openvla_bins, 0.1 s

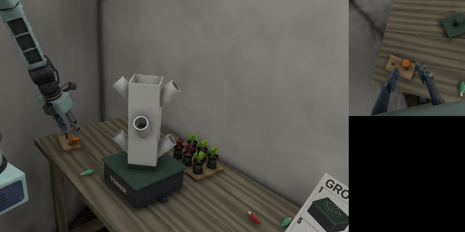R -409 53 1229, 9 69 72, 90 24 -35, 56. Base. Camera 653, 7 -91 -40

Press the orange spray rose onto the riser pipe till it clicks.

128 128 128 128 128 128 103 128 128 128
